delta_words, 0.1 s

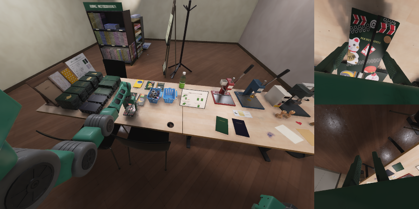R 353 515 -18, 16 98 13, -65 0 76, 30. L -243 723 653, 0 100 0, -98 0 17, 94. Base. Head 62 46. Camera 766, 0 72 70, 100 0 0

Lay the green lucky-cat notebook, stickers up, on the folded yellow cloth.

R right 0 L up 18 tipnear 1 cw 3 close 10 B500500500
